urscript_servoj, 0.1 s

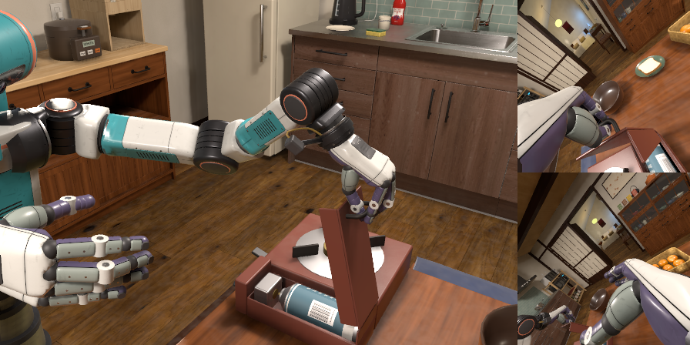R joints 62 15 3 111 57 -85 79, 603 -109 446, 18 97 -14, 98 -19 -4, 93, tips 15 -10 122, 21 103 119, 4 105 123, -13 105 119, -28 101 98. L joints 88 31 -38 69 38 -93 21, 733 296 296, 3 8 -100, -99 -13 -4, 0, tips 14 -43 121, 21 -53 120, 4 -53 122, -13 -56 119, -28 -52 107. Torso joints 264. Camera 969 -371 721, -50 74 -45, 83 56 0
servoj([1.0904, 0.2654, 0.0452, 1.9429, 0.9866, -1.4765, 1.3825]) # right
rq_move(0) # right
set_thumb([0.015, -0.010, 0.122]) # right
set_index([0.021, 0.103, 0.119]) # right
set_middle([0.004, 0.105, 0.123]) # right
set_ring([-0.013, 0.105, 0.119]) # right
set_little([-0.028, 0.101, 0.098]) # right
servoj([1.5382, 0.5481, -0.6639, 1.2048, 0.6597, -1.6237, 0.3600]) # left
rq_move(255) # left
set_thumb([0.014, -0.043, 0.121]) # left
set_index([0.021, -0.053, 0.120]) # left
set_middle([0.004, -0.053, 0.122]) # left
set_ring([-0.013, -0.056, 0.119]) # left
set_little([-0.028, -0.052, 0.107]) # left
set_torso([0.264])

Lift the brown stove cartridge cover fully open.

servoj([1.0904, 0.2658, 0.0461, 1.9425, 0.9887, -1.4770, 1.3814]) # right
servoj([1.5854, 0.5013, -0.6801, 1.0816, 0.6483, -1.5936, 0.3171]) # left
set_thumb([0.017, -0.054, 0.116]) # left
set_index([0.020, -0.045, 0.118]) # left
set_middle([0.004, -0.052, 0.121]) # left
set_ring([-0.013, -0.055, 0.118]) # left
